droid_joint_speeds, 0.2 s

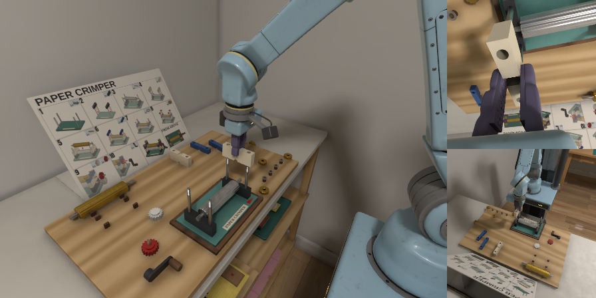R joints -13 17 -6 118 -11 52 -9, 470 56 971, 1 0 -100, -1 100 0, 15. Torso joints 477. Camera 207 479 1277, 50 -69 -52, -81 -59 2

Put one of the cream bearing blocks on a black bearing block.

[0.00, 0.06, 0.00, 0.04, 0.02, -0.10, 0.03, 1.00, 0.000]
